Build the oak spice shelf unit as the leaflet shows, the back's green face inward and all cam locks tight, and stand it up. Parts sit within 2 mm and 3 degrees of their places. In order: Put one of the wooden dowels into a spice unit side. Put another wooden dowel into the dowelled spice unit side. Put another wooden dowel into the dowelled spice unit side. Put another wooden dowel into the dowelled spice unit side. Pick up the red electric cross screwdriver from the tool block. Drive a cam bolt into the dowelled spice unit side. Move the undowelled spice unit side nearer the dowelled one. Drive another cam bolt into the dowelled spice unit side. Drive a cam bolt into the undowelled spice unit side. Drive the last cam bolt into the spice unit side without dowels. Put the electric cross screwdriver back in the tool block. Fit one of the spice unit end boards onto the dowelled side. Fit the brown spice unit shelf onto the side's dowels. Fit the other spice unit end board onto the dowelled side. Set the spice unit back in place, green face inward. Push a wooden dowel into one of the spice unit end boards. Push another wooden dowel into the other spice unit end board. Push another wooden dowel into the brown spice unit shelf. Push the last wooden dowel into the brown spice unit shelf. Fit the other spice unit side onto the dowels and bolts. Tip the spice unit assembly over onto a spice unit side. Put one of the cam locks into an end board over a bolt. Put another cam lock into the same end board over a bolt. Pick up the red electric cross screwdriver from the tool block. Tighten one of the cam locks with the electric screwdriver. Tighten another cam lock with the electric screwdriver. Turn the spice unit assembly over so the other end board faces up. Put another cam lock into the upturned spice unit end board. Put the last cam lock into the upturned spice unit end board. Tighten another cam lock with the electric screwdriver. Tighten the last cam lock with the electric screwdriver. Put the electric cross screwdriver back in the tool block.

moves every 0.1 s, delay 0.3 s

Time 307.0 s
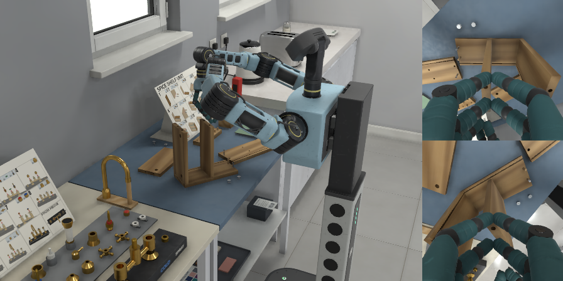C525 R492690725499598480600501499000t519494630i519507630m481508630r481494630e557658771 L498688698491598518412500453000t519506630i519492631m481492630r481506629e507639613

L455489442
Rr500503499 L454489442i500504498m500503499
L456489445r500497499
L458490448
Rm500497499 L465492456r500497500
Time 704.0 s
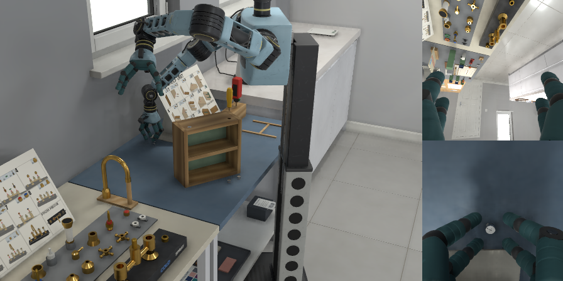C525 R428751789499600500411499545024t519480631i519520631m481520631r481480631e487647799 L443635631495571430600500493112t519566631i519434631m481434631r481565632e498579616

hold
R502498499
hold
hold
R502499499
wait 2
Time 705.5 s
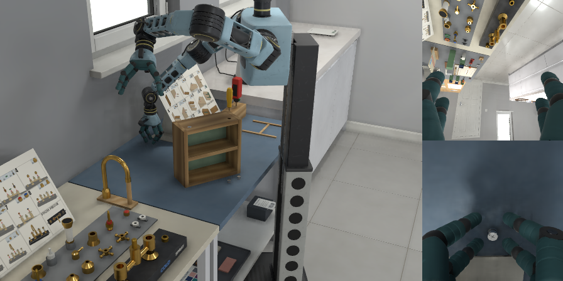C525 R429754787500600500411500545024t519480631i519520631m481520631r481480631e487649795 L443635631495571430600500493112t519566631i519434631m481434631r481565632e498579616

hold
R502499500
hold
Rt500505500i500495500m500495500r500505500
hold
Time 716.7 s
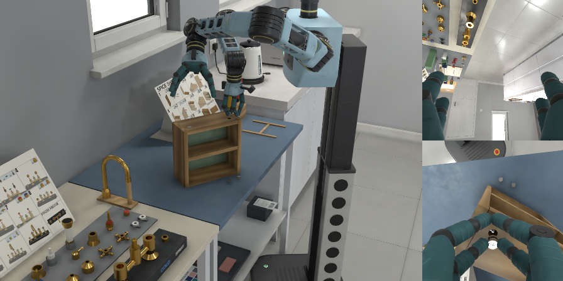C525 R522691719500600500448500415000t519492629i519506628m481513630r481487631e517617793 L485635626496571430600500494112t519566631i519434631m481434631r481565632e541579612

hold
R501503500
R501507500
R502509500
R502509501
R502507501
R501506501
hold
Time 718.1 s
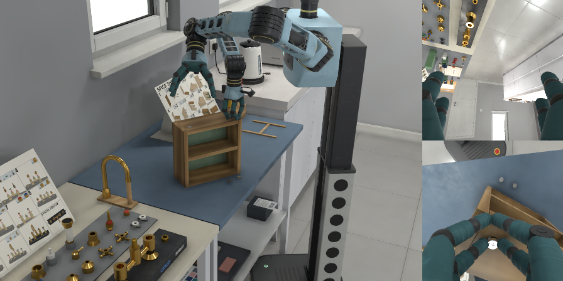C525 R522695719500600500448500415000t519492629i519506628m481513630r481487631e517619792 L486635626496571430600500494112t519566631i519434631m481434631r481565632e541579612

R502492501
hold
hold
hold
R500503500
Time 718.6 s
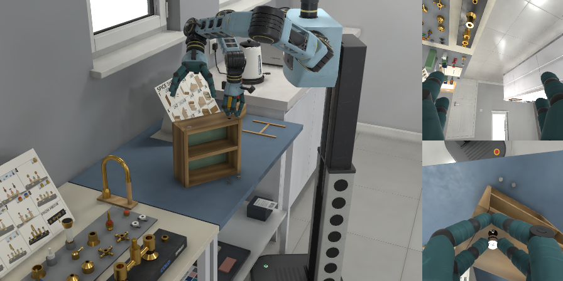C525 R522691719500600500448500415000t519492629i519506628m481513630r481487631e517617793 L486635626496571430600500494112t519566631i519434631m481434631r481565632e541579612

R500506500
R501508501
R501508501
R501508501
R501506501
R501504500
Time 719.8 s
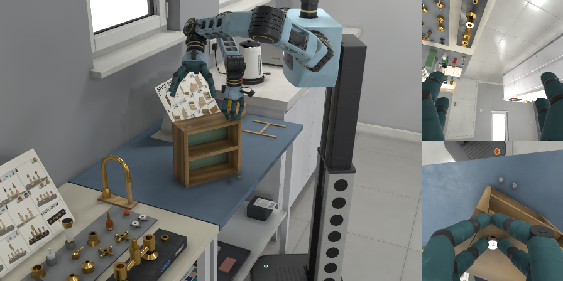C525 R522695719500600500448500415000t519492629i519506628m481513630r481487631e517619792 L486635626496571430600500494112t519566631i519434631m481434631r481565632e541579612

R501488501
hold
hold
hold
R501499500
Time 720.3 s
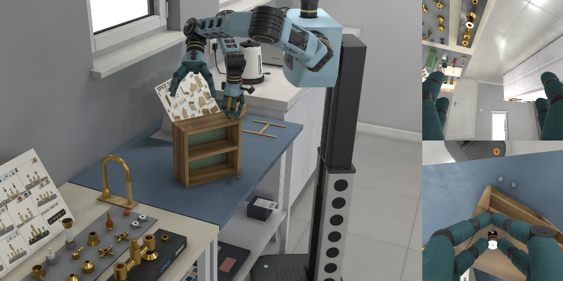C525 R522691719500600500448500415000t519492629i519506628m481513630r481487631e517618793 L485635626496571430600500494112t519566631i519434631m481434631r481565632e541579612

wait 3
R502503501
R502507501
R502509501
R502508501
R501507501
R501506500
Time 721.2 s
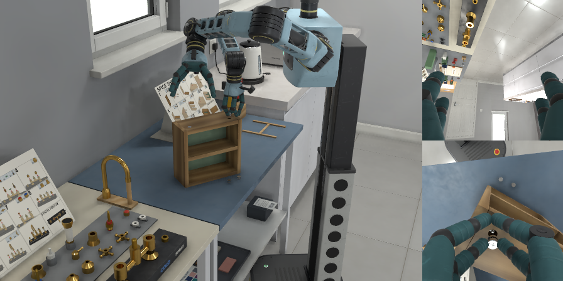C525 R522692719500600500448500415000t519492629i519506628m481513630r481487631e517618793 L486635626496571430600500494112t519566631i519434631m481434631r481565632e541579612

hold
hold
hold
R501500501
hold
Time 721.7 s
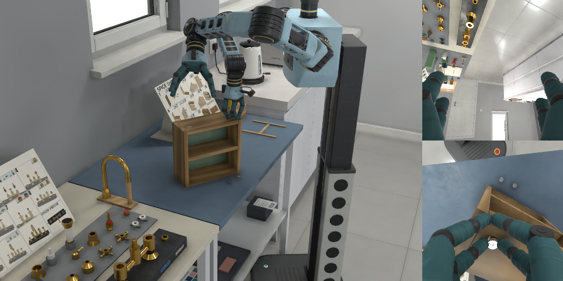C525 R522695719500600501448500415000t519492629i519506628m481513630r481487631e517619792 L485635627496571430600500494112t519566631i519434631m481434631r481565632e541579612

hold
Rt500499500i500500499m500493497r500507497
Rt500495501i500506501m500499499r500501499
Rt500490502i500512502m500505500r500495500
Rt500489502i500514503m500507501r500493501
Rm500507501r500492501
Rr500495500
Rt500496500m500502500r500497500
hold
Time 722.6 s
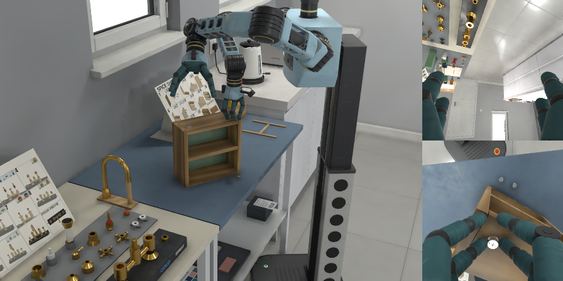C525 R522695719500600500448500415015t519484630i519515630m481517630r481484631e517619792 L485635626496571430600500494112t519566631i519434631m481434631r481565632e541579612

hold
hold
Rt500500501
hold
hold
hold
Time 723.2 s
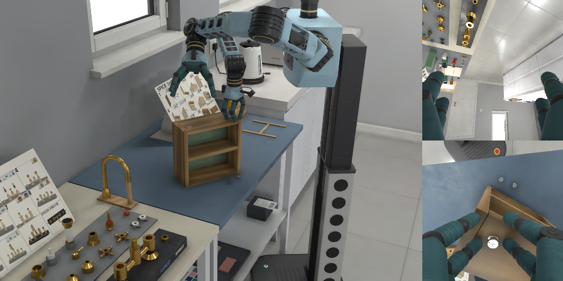C525 R522695719500600500448500415026t519478631i519520631m481521631r481479631e517619792 L486635626496571430600500494112t519566631i519434631m481434631r481565632e541579612

R501494500t500501500
R500488499
R497487494
R494492489
R494499488500501500500
R495503490
R497505495
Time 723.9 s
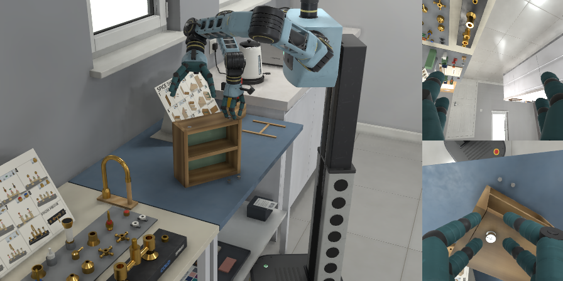C525 R521692718500600500448500415025t519479631i519520631m481521631r481479631e517618792 L485635627496571430600500494112t519566631i519434631m481434631r481565632e541579612

R499506498
R501507501
R501507501r500501500
R501505501
hold
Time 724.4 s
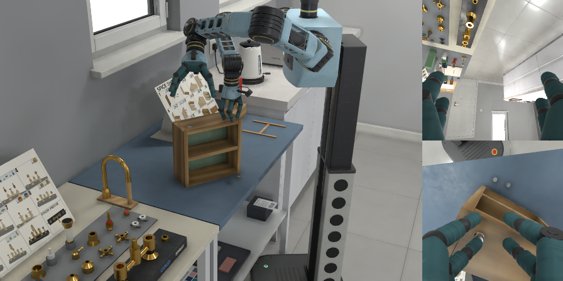C525 R519693714500600501447501415025t519479631i519520631m481521631r481479631e516619788 L485635626496571430600500494112t519566631i519434631m481434631r481565632e541579612

hold
hold
R501494501
R501488501
R501483501
R501482501
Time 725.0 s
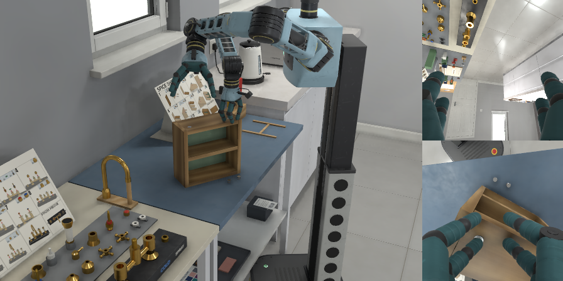C525 R519695715500600501447500415025t519479631i519520631m481521631r481479631e516620788 L486635626496571430600500494112t519566631i519434631m481434631r481565632e541579612

R502487501
hold
R501498500
hold
hold
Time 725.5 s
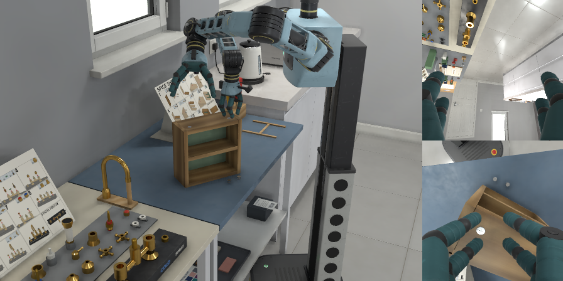C525 R519689715500600500447500415025t519479631i519520631m481521631r481480631e516617789 L486635626496571430600500494112t519566631i519434631m481434631r481565632e541579612

hold
R502500509500503500500t500489500i500512500m500512500r500488500
R504500520500508500500t500486500i500515500m500514500r500485500
R505500537500515500500i500513500m500513500
R506500551500521500500
R507501563500526500500
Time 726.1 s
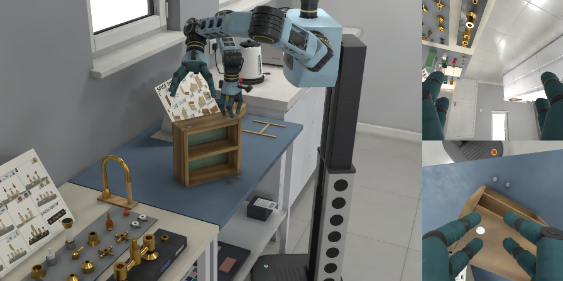C525 R519689715500600500447500416029t519477632i519522631m481522631r481478631e516617789 L485635626496571430600500494112t519566631i519434631m481434631r481565632e541579612

R508501570500529500500e542495565
R509501573500531500500e552494565
R509501574501532500500
R510501574501532500500
R509501574501532499500
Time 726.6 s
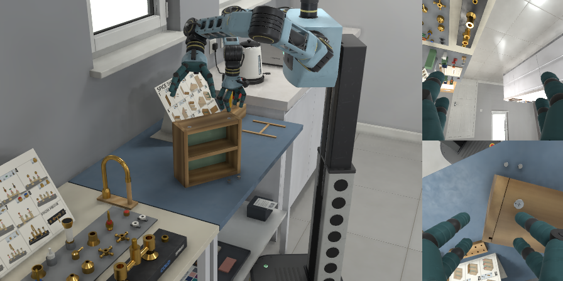C525 R521689736500600499424499435053t519465631i519535631m481535631r481465631e526616810 L485635627496571430600500494112t519566631i519434631m481434631r481565632e541579612

R509501574501531499500
R509501574501531499500
R509501574501532500500
R509501575501532500500
R509501575502532500500
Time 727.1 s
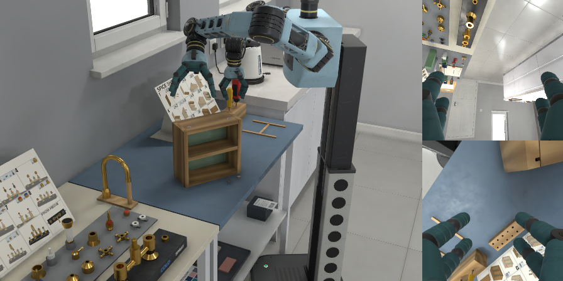C525 R524689767500600499403499476053t519465631i519535631m481535631r481465631e557615834 L486635627496571430600500494112t519566631i519434631m481434631r481565632e541579612

R509501575502532499500
R509501574501532499500e551501493
R508501574501531500500e542502492
R508501574501531500500e532503492
R509501575501531500500e525502493
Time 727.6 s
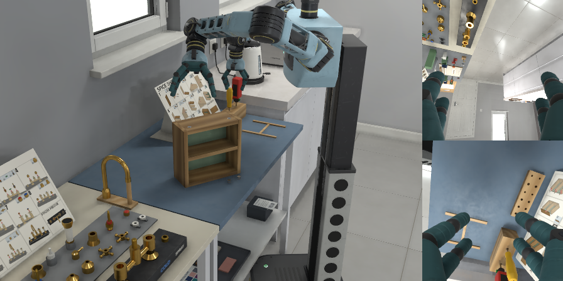C525 R526690799500600499403500522053t519465631i519535631m481535631r481465631e589614839 L486635627496571430600500494112t519566631i519434631m481434631r481565632e541579612

R509501575501532500500e515502495
R509501575501532500500e508503497
R509500574501532499500e503503499
R509500573501531500500e496504501
R508500570502530500500e491501503
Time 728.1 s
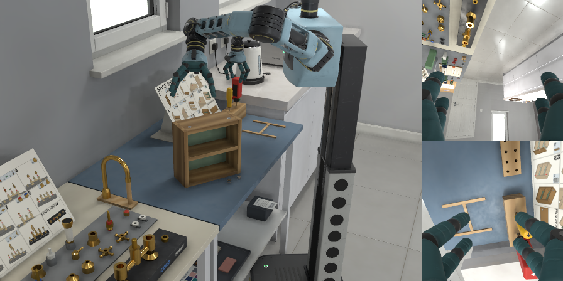C525 R529691830499600499423500563053t519465631i519535631m481535631r481465631e603615836 L486635627496571430600500494112t519566631i519434631m481434631r481565632e541579612

R508500565502528500500e487501504
R506502552502522500500e486501504
R504504537501516500500
R503511521501509500500
R502514510
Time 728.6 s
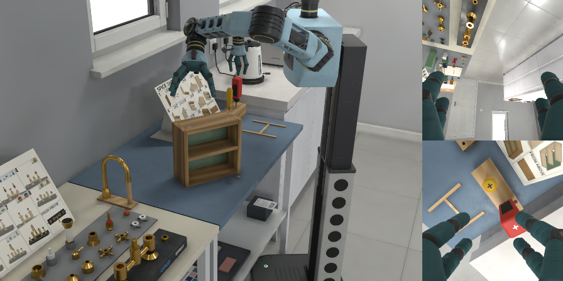C525 R532691861500600499458501591053t519465631i519535631m481535631r481465631e602616836 L486635627496571430600500494112t519566631i519434631m481434631r481565632e541579612

R502512503
hold
hold
R501499499501500500500
hold
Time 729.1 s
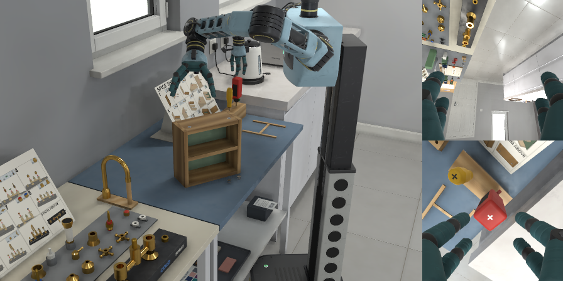C525 R533696871500600499472501596053t519465631i519535631m481535631r481465631e598617837 L485635627496571430600500494112t519566631i519434631m481434631r481565632e541579612

hold
hold
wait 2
R501499497
hold
hold
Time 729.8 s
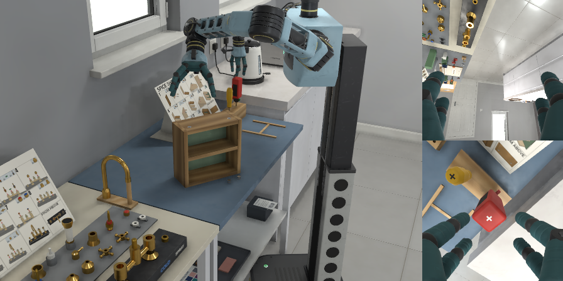C525 R533696871500600500472500596053t519465631i519535631m481535631r481465631e598617837 L485635627496571430600500494112t519566631i519434631m481434631r481565632e541579612

hold
hold
R501507497500503500500
R500515496500506500500
R499526496500506500500
R499533497500505500500
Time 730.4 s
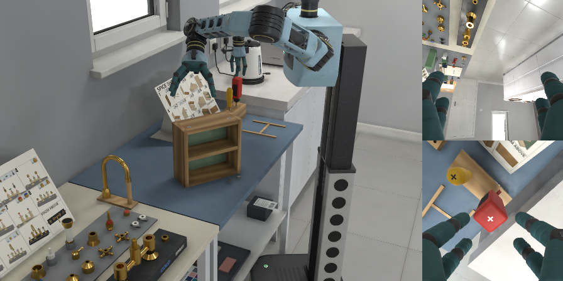C525 R533696870500600500472500596053t519465631i519535631m481535631r481465631e598617837 L485635627496571430600500494112t519566631i519434631m481434631r481565632e541579612

R500540498
R500542499
R501537499
R502530499501500501500
R502523499
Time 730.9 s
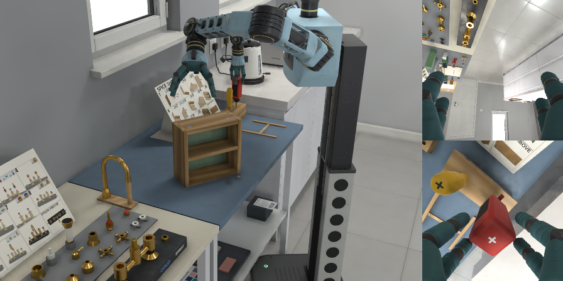C525 R532709869501600500479501598053t519465631i519535631m481535631r481465631e592616838 L485635627496571430600500494112t519566631i519434631m481434631r481565632e541579612

R502518499
R501511499
hold
hold
hold
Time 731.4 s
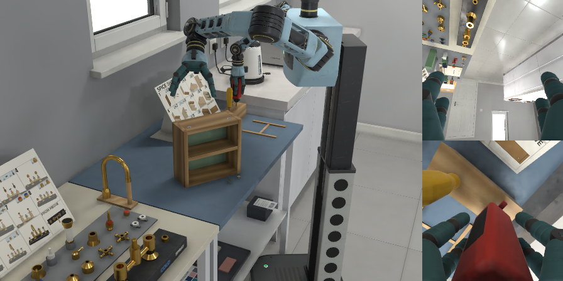C525 R532722869500600500479500598053t519465631i519535631m481535631r481465631e583617839 L486635627496571430600500494112t519566631i519434631m481434631r481565632e541579612

hold
Rt500505500i500495500m500495500r500505500
hold
Rt500505500i500495500m500495500r500505500
Rt500506500i500495500m500495500r500505500
Rt500506500i500495500m500495500r500505500
Rt500506500i500495500m500495500r500505500
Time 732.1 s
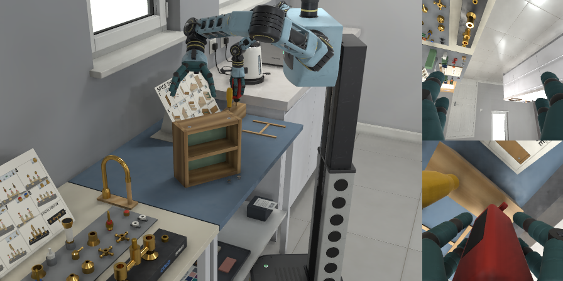C525 R532722869500600500479500598046t519469631i519531631m481532631r481468631e582617839 L486635627496571430600500494112t519566631i519434631m481434631r481565632e541579612

Rt500506500i500494500m500495500r500505500
Rt500506500i500494500m500495500r500505500
Rt500506500i500494500m500495500r500505500
Rt500501499i500497500m500495500r500505500
Rt500500499i500500499m500495500r500505500
